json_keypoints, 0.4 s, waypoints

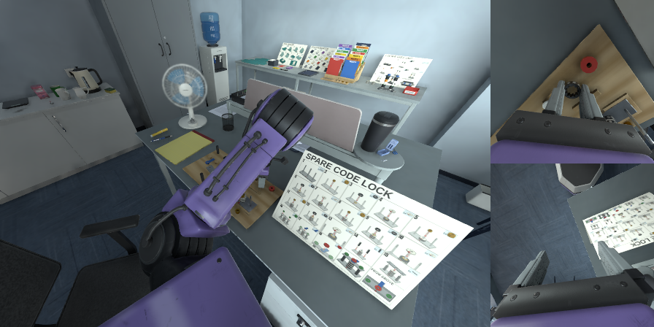R 462 -164 461, 0 0 -100, 0 100 0, 94. L 458 466 33, 0 0 -100, -69 -72 0, 30. Base. Head 56 42. Camera 98 70 627, 42 62 -67, 83 -56 0
{"right": {"points": [461.5, -163.8, 581.3, 461.6, -220.9, 461.3, 461.6, -106.9, 461.3]}, "left": {"points": [458.1, 466.5, 153.3, 440.7, 448.3, 33.3, 475.3, 484.6, 33.3]}, "base": [0.0, 0.0, 0.000], "head": [0.978, 0.731]}

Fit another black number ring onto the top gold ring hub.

{"right": {"points": [460.9, -164.3, 581.5, 461.0, -221.3, 461.5, 461.0, -107.3, 461.5]}, "left": {"points": [449.4, 464.9, 196.3, 439.6, 462.9, 76.3, 459.5, 467.1, 76.3]}}
